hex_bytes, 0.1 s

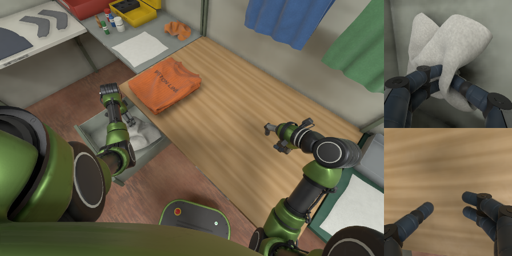R 306 576 282, 2 93 36, 66 26 -71, 39, tips 0 -28 145, 12 27 146, -12 28 147. L -347 829 506, 31 89 -34, -60 46 65, 4, tips 0 9 142, 12 -13 146, -12 -12 146. Base. Head 15 60. Camera 1557, 0 87 50, 100 0 0

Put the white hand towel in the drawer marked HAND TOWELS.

800800800800800800B0C80080080080080080080080080080486281B8128017FFFFF800800800800800800800800800800800800800800
